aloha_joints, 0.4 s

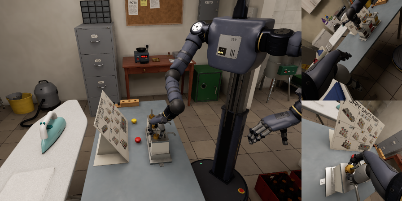R joints 43 4 -62 65 6 -105 117, 559 -90 153, 1 0 -100, 34 -94 0, 26, tips 14 26 124, 24 67 126, 5 67 125, -10 42 56, -22 42 51. L joints 74 91 -91 109 113 -46 -51, 420 381 327, 0 0 -100, -57 82 0, 96, tips 15 12 123, 21 -106 124, 4 -106 125, -13 -107 122, -28 -104 102. Torso joints 936. Base. Camera 1128 551 807, -57 -68 -46, -76 65 -2
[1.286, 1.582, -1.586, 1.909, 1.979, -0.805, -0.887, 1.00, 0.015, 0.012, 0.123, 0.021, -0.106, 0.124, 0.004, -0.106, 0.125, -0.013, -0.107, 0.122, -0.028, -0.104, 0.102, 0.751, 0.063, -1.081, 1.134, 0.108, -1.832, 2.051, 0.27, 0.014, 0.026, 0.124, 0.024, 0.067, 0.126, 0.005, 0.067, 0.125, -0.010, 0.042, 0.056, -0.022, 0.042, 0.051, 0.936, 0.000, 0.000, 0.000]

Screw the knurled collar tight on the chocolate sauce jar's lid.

[1.285, 1.583, -1.587, 1.909, 1.981, -0.803, -0.889, 1.00, 0.015, 0.012, 0.123, 0.021, -0.106, 0.124, 0.004, -0.106, 0.125, -0.013, -0.107, 0.122, -0.028, -0.104, 0.102, 0.783, -0.026, -1.016, 0.967, 0.134, -1.902, 2.217, 0.11, 0.020, 0.046, 0.118, 0.022, 0.056, 0.122, 0.006, 0.060, 0.122, -0.010, 0.042, 0.056, -0.021, 0.042, 0.051, 0.936, 0.000, 0.000, 0.000]
